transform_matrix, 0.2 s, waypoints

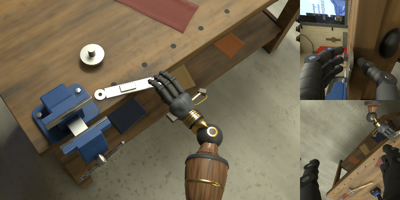R 667 7 441, 0 0 -100, 0 100 0, 126, tips 0 -75 145, 23 74 147, 0 74 147, -23 74 147. L 722 350 5, 67 74 -4, -3 -3 -100, 29, tips 0 25 145, 23 -21 147, 0 -21 147, -23 -21 147. Camera 209 341 1020, 41 2 -91, 13 -99 3
right matrix: -1.000 -0.001 -0.001 0.667 -0.001 1.000 0.000 0.007 0.001 0.000 -1.000 0.441; gripper: 0.126; thumb: 0.000 -0.075 0.145; index: 0.023 0.074 0.147; middle: 0.000 0.074 0.147; ring: -0.023 0.074 0.147
left matrix: 0.741 -0.034 0.671 0.722 -0.672 -0.028 0.740 0.350 -0.006 -0.999 -0.044 0.005; gripper: 0.029; thumb: 0.000 0.025 0.145; index: 0.023 -0.021 0.147; middle: 0.000 -0.021 0.147; ring: -0.023 -0.021 0.147

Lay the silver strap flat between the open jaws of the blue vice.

right matrix: -1.000 -0.001 0.000 0.667 -0.001 1.000 0.000 0.007 0.000 0.000 -1.000 0.441
left matrix: 0.742 -0.021 0.670 0.721 -0.670 -0.028 0.741 0.350 0.003 -0.999 -0.034 0.006; gripper: 0.018; thumb: 0.000 0.020 0.145; index: 0.023 -0.015 0.147; middle: 0.000 -0.015 0.147; ring: -0.023 -0.015 0.147
